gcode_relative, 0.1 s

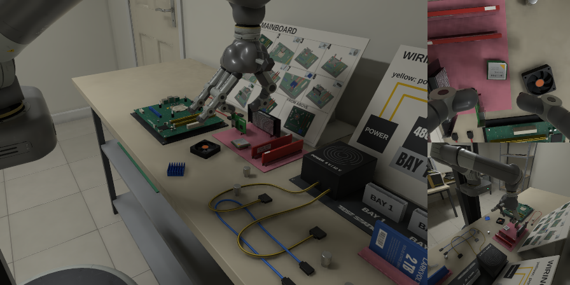R 589 -129 110, -5 1 -100, -99 12 5, 44, tips 0 -36 160, 30 122 159, 0 31 160, -30 122 159. Camera 143 -760 434, 44 76 -47, 86 -51 -2

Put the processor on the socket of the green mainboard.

G91 G1 X0.4 Y0.1 Z-2.6 A0.0 B0.0 C0.2 S35.8
M100 (thumb) 0.0 2.6 0.4
M100 (index) 0.0 -1.3 1.7
M100 (middle) 0.0 -7.2 -2.6
M100 (ring) 0.0 -1.3 1.7
